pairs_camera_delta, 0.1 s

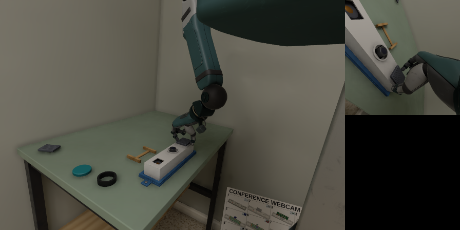R 46 98 684, 13 81 58, -86 -20 47, 33, tips 15 14 124, 15 80 125, 6 44 74. Base. Camera 1133, 8 -96 -26

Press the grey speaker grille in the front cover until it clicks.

position x=+1 y=-9 z=-3 rotation rx=-0.2 ry=+0.3 rz=+0.6 grip=-1 thumb thumb_x=+0 thumb_y=+0 thumb_z=+0 index index_x=+0 index_y=+1 index_z=+0 middle middle_x=+0 middle_y=+0 middle_z=+0 | base forward=+0 left=+0 turn_left=+0.0
